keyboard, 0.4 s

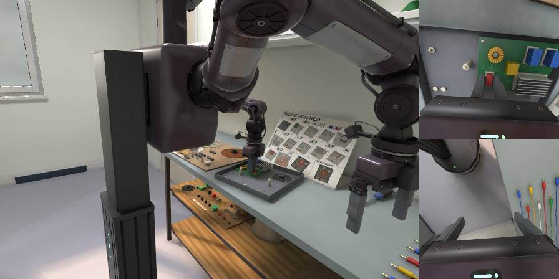R 315 253 390, 0 100 0, 94 0 34, 110. L 207 433 1039, 0 100 0, 70 0 71, 20. Base. Camera 466, 1 27 96, 100 -2 0

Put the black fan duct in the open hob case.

L> a11 r21 w14 x1
